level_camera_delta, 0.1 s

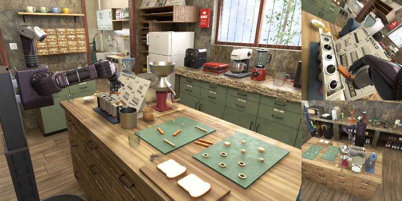R -256 433 1421, 1 100 -1, 22 0 98, 10, tips 13 29 104, 19 52 105, 5 51 105, -9 35 47, -18 35 42. Base. Camera 1537, 0 33 94, 100 1 0

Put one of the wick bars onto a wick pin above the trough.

R453489552501465501490t501511496i499494498m500495498r500500500l500500500 B500500500
